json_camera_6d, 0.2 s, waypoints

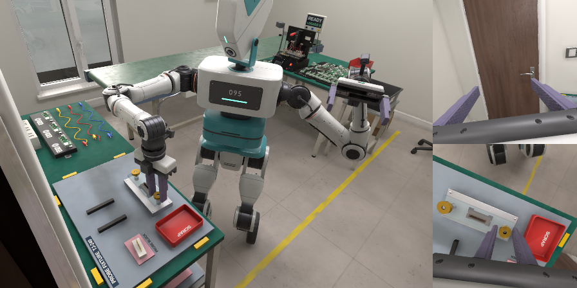R -192 167 855, -7 81 58, 84 36 -41, 37. L 381 -85 703, -42 56 -72, -91 -30 29, 128. Base. Camera 716, 7 -81 -58
{"right": {"position": [-0.192, 0.167, 0.855], "rotation": [0.544, -0.454, 0.706, 0.836, 0.361, -0.413], "gripper": 0.037}, "left": {"position": [0.381, -0.085, 0.703], "rotation": [0.054, -0.771, -0.634, -0.908, -0.302, 0.290], "gripper": 0.128}, "base": [0.000, 0.000, 0.000]}

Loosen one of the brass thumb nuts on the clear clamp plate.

{"right": {"position": [-0.192, 0.167, 0.855], "rotation": [0.864, -0.240, 0.442, 0.499, 0.528, -0.687], "gripper": 0.037}, "left": {"position": [0.381, -0.085, 0.703], "rotation": [0.054, -0.771, -0.634, -0.908, -0.302, 0.290], "gripper": 0.128}, "base": [0.000, 0.000, 0.000]}
